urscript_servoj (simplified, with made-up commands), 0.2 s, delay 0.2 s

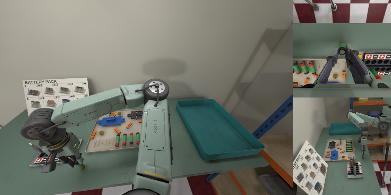R joints 20 107 -82 128 -72 86 -69, 474 269 88, 0 0 -100, 2 100 0, 20. Torso joints 621. Base. Camera 243 -11 567, 81 -10 -58, -12 -99 0
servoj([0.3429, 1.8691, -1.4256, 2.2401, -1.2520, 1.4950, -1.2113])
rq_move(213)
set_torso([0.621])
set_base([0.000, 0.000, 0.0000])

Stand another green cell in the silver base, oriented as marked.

servoj([0.2316, 1.9186, -1.3575, 1.9964, -1.1710, 1.6082, -1.0001])
rq_move(255)
